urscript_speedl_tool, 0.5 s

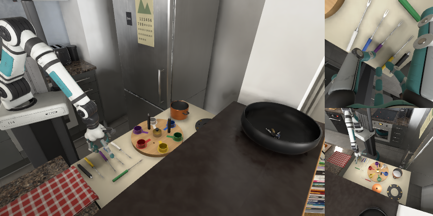R -333 704 681, 5 100 2, -88 6 -48, 35, tips 0 -26 147, 113 -37 129, 15 21 147, -15 21 147, -112 -36 131. Base. Camera 809, 0 55 83, 100 0 0

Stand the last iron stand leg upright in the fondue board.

speedl(in_tool([-0.005, 0.221, 0.080, -0.33, 0.13, -0.73]), a=5)
rq_move(198)
set_thumb([0.000, 0.000, 0.000])
set_index([0.000, 0.000, 0.000])
set_middle([0.000, 0.000, 0.000])
set_ring([0.000, 0.000, 0.000])
set_little([0.000, 0.000, 0.000])
set_base([0.000, 0.000, 0.000])
